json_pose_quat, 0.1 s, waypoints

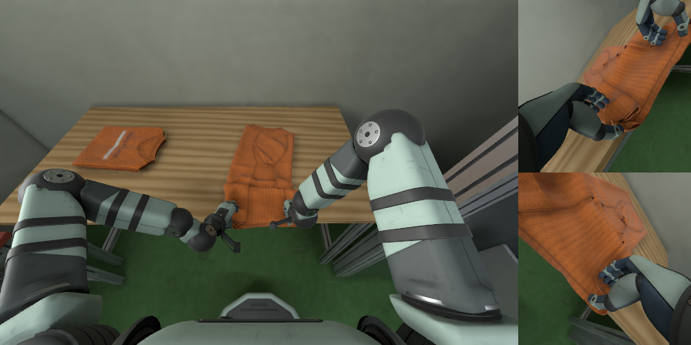R 437 -108 20, -9 0 -100, 99 4 -9, 33, tips 12 16 104, 18 62 106, 4 61 105, -11 63 102. L 418 93 58, 19 -7 -98, -94 27 -20, 44, tips 13 -11 104, 18 -68 105, 4 -68 105, -11 -68 102. Base. Head 0 52. Camera 130 1 688, 61 0 -79, 0 -100 0
{"right": {"position": [0.437, -0.108, 0.020], "rotation": [0.032, -0.693, -0.719, 0.034], "gripper": 0.033, "thumb": [0.012, 0.016, 0.104], "index": [0.018, 0.062, 0.106], "middle": [0.004, 0.061, 0.105], "ring": [-0.011, 0.063, 0.102]}, "left": {"position": [0.418, 0.093, 0.058], "rotation": [0.056, -0.599, 0.794, -0.087], "gripper": 0.044, "thumb": [0.013, -0.011, 0.104], "index": [0.018, -0.068, 0.105], "middle": [0.004, -0.068, 0.105], "ring": [-0.011, -0.068, 0.102]}, "base": [0.000, 0.000, 0.000], "head": [-0.001, 0.906]}

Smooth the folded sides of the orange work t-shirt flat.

{"right": {"position": [0.439, -0.108, 0.018], "rotation": [0.032, -0.692, -0.720, 0.033], "thumb": [0.012, 0.017, 0.104], "index": [0.019, 0.062, 0.105], "middle": [0.004, 0.063, 0.105]}, "left": {"position": [0.419, 0.093, 0.057], "rotation": [0.055, -0.600, 0.794, -0.087], "thumb": [0.013, -0.010, 0.105], "middle": [0.004, -0.067, 0.105]}, "head": [0.002, 0.907]}
